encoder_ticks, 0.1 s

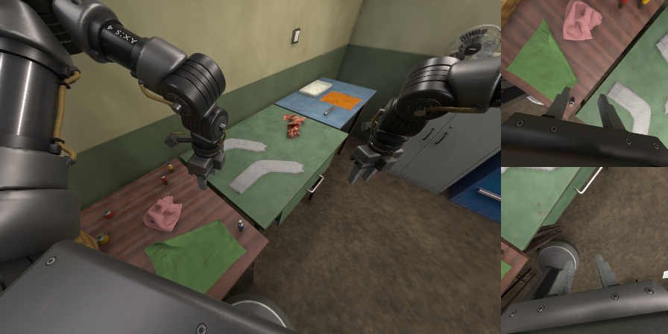R joints 122 20 -127 98 -61 26 -45, 549 -202 232, 0 0 -100, 50 -87 0, 40. L joints 128 27 -120 134 -69 19 99, 399 242 243, 0 18 -98, 100 0 0, 52. Torso joints 754. Base. Head 17 46. Camera 126 22 631, 66 21 -72, 30 -96 0
3434,2277,602,3162,1350,2347,1532,40,3509,2351,684,3567,1257,2268,3177,52,754,0,0,2048,2243,2573

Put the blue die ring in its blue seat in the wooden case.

3436,2276,604,3164,1349,2346,1535,40,3511,2355,684,3573,1257,2267,3179,52,754,0,0,2091,2243,2573
